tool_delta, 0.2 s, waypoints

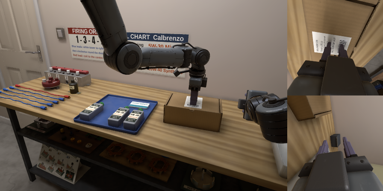R 382 294 616, 32 34 88, 11 -94 33, 50. L 231 361 788, 1 100 5, -34 5 -94, 28. Base. Camera 468, 0 39 92, 100 0 0

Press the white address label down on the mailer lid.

R500500500 L500500506500500500500 B500500500
